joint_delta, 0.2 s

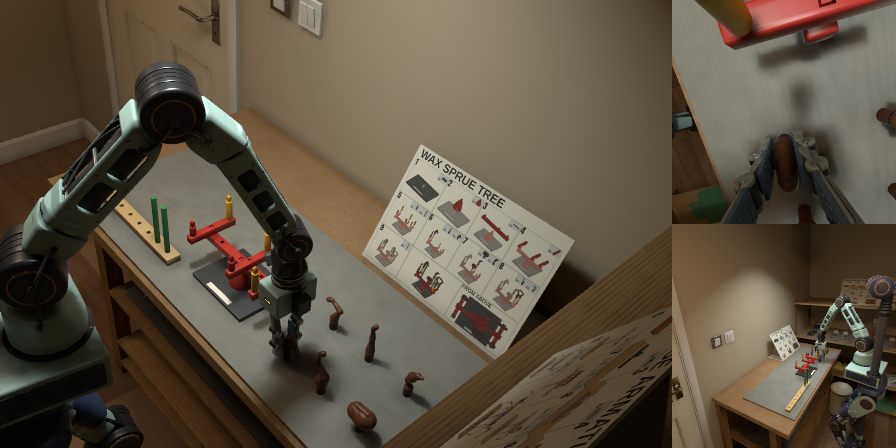R joints 18 34 3 119 -4 27 -111, 437 -109 47, 0 0 -100, 99 17 0, 23. Torso joints 369. Base. Camera -68 -945 1164, 45 63 -63, 85 -53 8

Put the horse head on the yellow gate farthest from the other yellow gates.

R504474504501501525499477 B500500500
